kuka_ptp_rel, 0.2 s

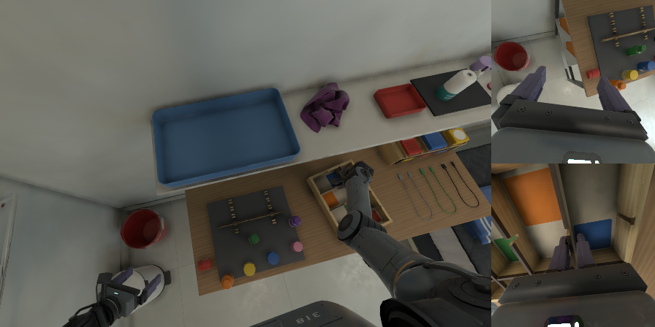R joints 15 9 51 44 13 -60 21, 334 -548 41, 0 0 -100, 99 11 0, 18. L joints -37 95 -41 129 13 -16 -117, 213 335 281, 38 -32 -87, -48 -87 12, 94. Torso joints 709. Base. Head -17 69. Camera 213 -16 1036, 35 -11 -93, -29 -96 0

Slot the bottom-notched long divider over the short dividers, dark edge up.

R: PTP_REL {A1 -1.33, A2 -1.52, A3 -0.43, A4 5.25, A5 0.93, A6 -3.25, A7 -0.61}
